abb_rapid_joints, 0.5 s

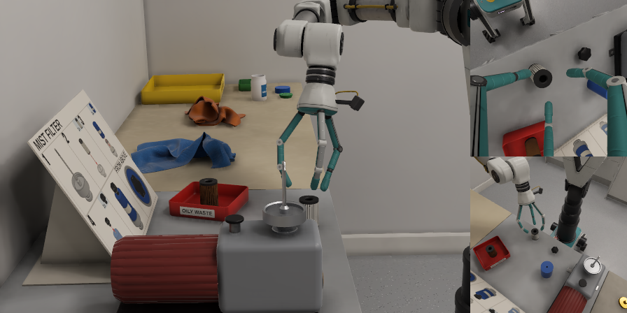R joints 92 56 -96 132 -100 63 -141, 379 -58 94, 14 34 -93, 77 55 32, 71, tips 0 -41 199, 36 21 200, -37 21 199. Torso joints 311. Camera 508 1305 577, 1 -96 -30, -100 0 -3
MoveAbsJ [91.7,56.1,-96.3,131.5,-100.1,63.4,-140.6], vmax, fine, tool0;
g_MoveTo 70.9;
Set_thumb [0.0,-41.2,199.4];
Set_index [36.5,20.9,199.7];
Set_middle [-36.6,21.2,199.4];
Set_torso [310.7];

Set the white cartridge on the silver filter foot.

MoveAbsJ [86.0,55.6,-98.8,129.9,-107.3,59.4,-140.4], vmax, fine, tool0;
g_MoveTo 52.4;
Set_thumb [0.0,-31.2,199.4];
Set_index [27.1,16.1,199.7];
Set_middle [-28.8,16.3,199.5];
